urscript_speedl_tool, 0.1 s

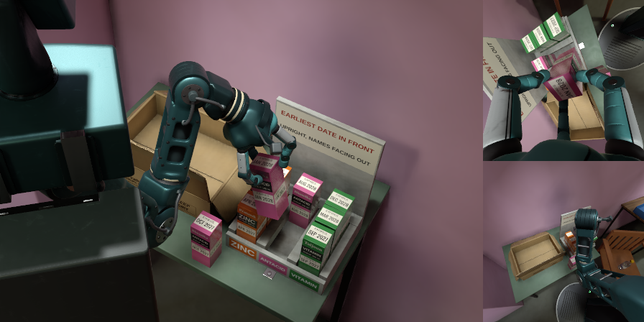R 71 928 792, 30 96 -2, -95 30 -4, 50, tips 0 -34 152, 27 16 152, -30 17 152. Camera 2002, 2 76 65, 100 -3 0

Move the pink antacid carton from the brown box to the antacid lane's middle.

speedl(in_tool([-0.018, -0.109, 0.180, -0.38, -0.31, 0.09]), a=5)
rq_move(195)
set_thumb([0.000, 0.000, 0.000])
set_index([0.000, 0.000, 0.000])
set_middle([0.000, 0.000, 0.000])
